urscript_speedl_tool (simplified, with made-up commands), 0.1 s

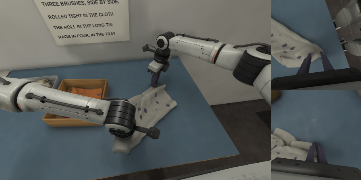R 106 505 472, -7 100 0, 63 4 78, 10. L -29 502 165, 1 99 14, -12 14 -98, 40. Base. Head -10 50. Camera 520, 0 76 64, 100 0 0

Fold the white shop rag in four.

right: speedl(in_tool([-0.047, 0.038, -0.025, 0.29, 0.33, 0.01]), a=5)
right: rq_move(240)
left: speedl(in_tool([0.000, 0.000, 0.000, 0.00, 0.00, 0.00]), a=5)
left: rq_move(174)
set_base([0.000, 0.000, 0.00])
set_head([0.00, 0.00])
